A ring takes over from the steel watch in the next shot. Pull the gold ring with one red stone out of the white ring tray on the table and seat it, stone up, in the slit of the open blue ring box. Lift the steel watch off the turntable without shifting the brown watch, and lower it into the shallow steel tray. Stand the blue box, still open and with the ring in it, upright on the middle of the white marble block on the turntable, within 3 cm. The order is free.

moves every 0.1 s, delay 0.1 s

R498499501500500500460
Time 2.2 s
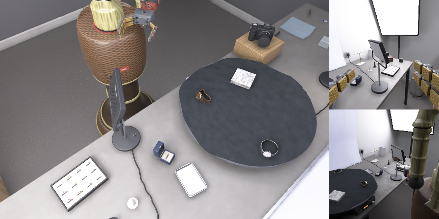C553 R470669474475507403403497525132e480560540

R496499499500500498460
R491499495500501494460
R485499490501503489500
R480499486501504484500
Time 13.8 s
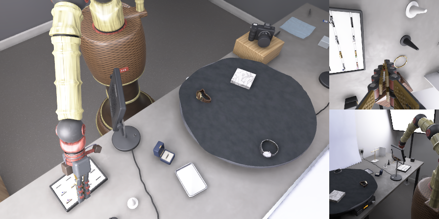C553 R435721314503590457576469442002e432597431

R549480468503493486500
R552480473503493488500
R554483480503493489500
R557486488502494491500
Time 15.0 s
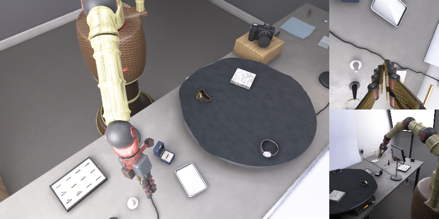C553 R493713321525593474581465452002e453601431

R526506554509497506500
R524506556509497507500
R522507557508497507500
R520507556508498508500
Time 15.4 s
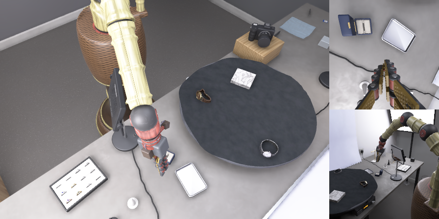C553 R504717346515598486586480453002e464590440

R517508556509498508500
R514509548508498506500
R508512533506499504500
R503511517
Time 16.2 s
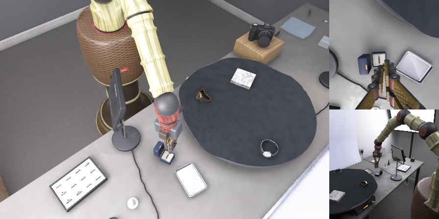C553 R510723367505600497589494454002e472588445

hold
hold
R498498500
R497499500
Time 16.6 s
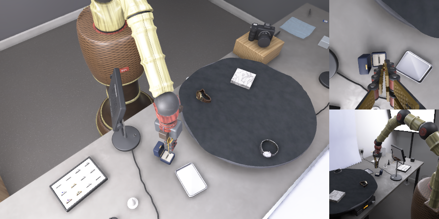C553 R510723367505600497589494454002e472588445

hold
hold
hold
R495506501499501499500
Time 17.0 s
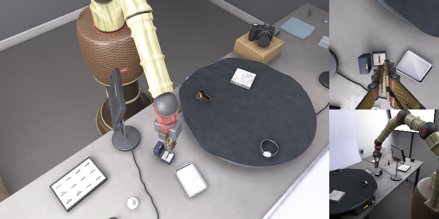C553 R510723367505600497588494454002e471588445

R492515501
R491525503
R493528502
R495526503
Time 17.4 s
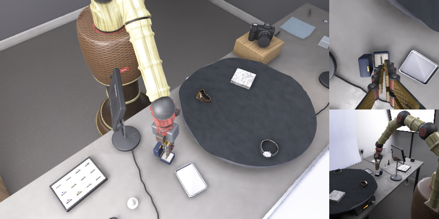C553 R507730367506600496588493453002e471590443

R497520502
R499512501
R499509501
R500505501
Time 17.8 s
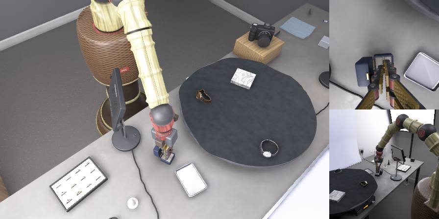C553 R507739367506600496588493453002e471596441

R500502500
R500501500
R501501500
hold
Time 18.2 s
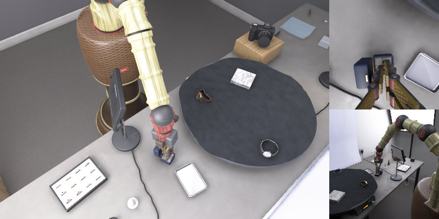C553 R507740367506600496588493453002e472597440

hold
hold
R498503501
R498506501
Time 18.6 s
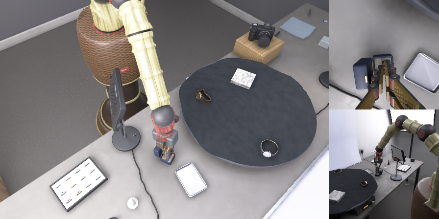C553 R508740367506600496588493453002e472598440

R498508502
R498509502
R498507502
hold
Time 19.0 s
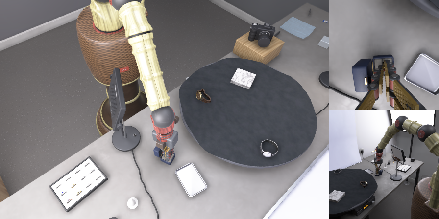C553 R507742367506600496588493453002e472599439

hold
R498499501
R498495501
R499494501
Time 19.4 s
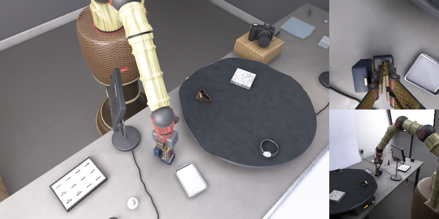C553 R507742367506600496588493453002e472599439

hold
R499496501
hold
hold
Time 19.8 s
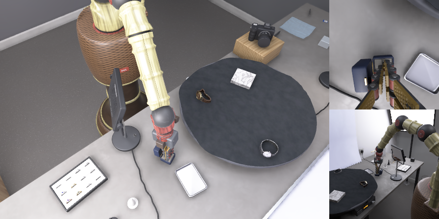C553 R507741367506600496588493453002e472598440

hold
R499500501
R499502501500500500510
R499502501500500500504
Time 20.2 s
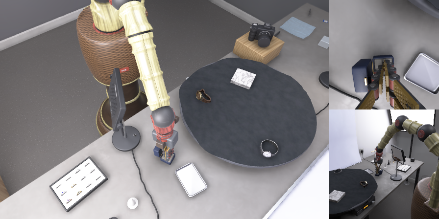C553 R507741367506600496588493453002e472598440

hold
hold
hold
hold
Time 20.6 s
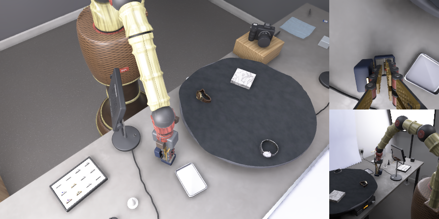C553 R507742367506600496588493453010e472599440

R498498501
R499490501
R500481500500502499500
R504471498500507499500
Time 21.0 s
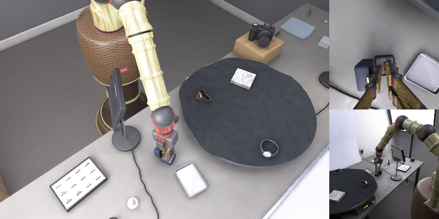C553 R508740367506600496588493453010e472598440

R507469497501512498530
R508472496502516498500
R505478497502518498500
R502483498502519498500
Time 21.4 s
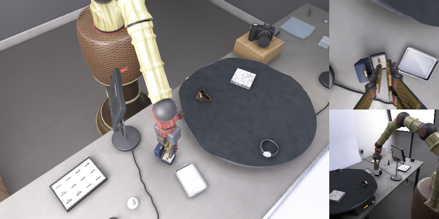C553 R510729365508600496578492438011e472592442

R500485500502520498500
R500486501502520497500
R500487501502519497500
R499489500501519498500
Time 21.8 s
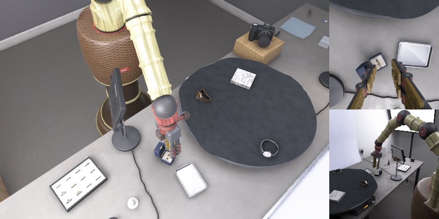C553 R511724365510599497558492419040e471589444

R499491501502520498534
R499494501502520498500
R498496501502519498500
R497498501501519498500
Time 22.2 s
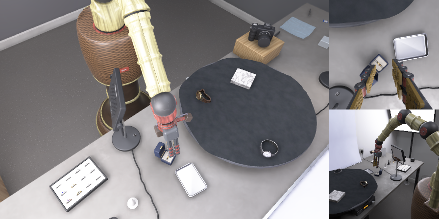C553 R511721365511599496530493405042e470587445

R497498502501519497500
R497498503501519497500
R497498502502520498500
R497499502502520498500
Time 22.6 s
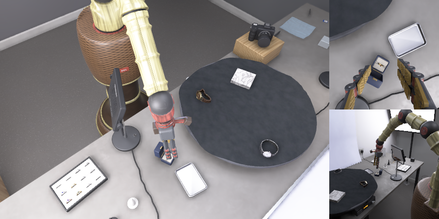C553 R511721365513599495506494400070e469586445

R497500502502519498500
R496504503501519498500
R494509503501519498500
R492517504502519497500
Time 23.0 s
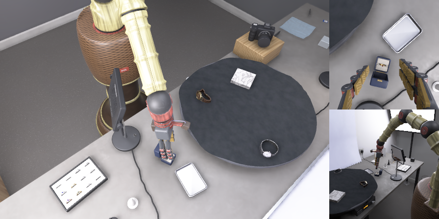C553 R510723366514599493478496402074e468585445

R490522505502518497500
R491521505501514498500
R493515504500510499500
R496506502
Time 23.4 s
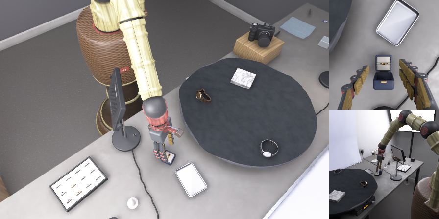C553 R507731368515599492457500410074e468588443

R497501502500502500500
hold
hold
hold
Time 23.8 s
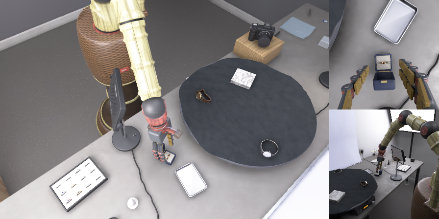C553 R506733368515599492454500411074e467589443

R501506501500499500500
R502513501
R501519501
R500518499500499499474
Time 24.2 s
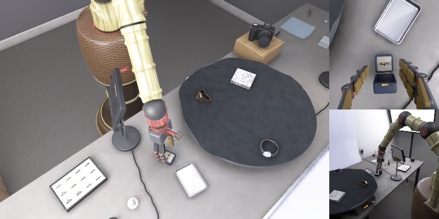C553 R507737368515599492455500411074e469593442

R499517501
R499514501
R499508501
Re503504494
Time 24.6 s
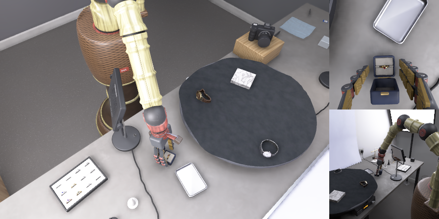C553 R507744368515599493455500411073e469597440

hold
hold
hold
hold
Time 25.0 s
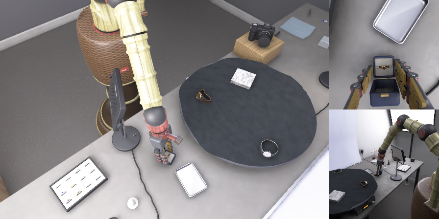C553 R507744368515599493455500411052e469597439

hold
hold
R499487501
R499475501
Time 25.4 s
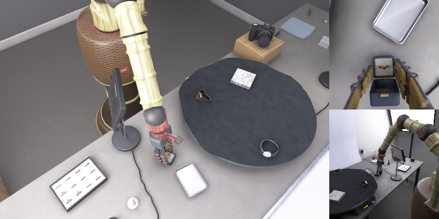C553 R507743368515599493455500411051e469596440

R499460501
R500455505
R509454511500499500500
R518459519500497500500
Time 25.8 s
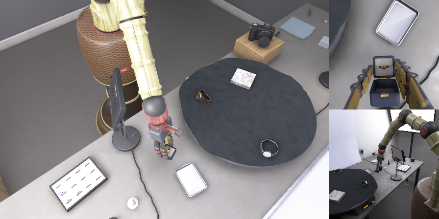C553 R507729369516598492455500411051e468588444

R528468529501496501500
R535474535501495501500
R538479539501495500500
R538480539500495499500
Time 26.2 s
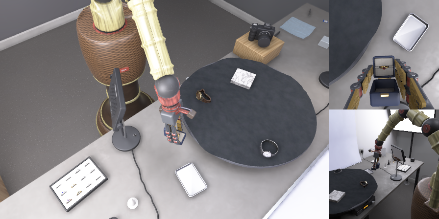C553 R519717381515599493460499408051e472577453

R537481540500495499500
R538482540501494500500
R539484540501494500500
R539487540501494500500
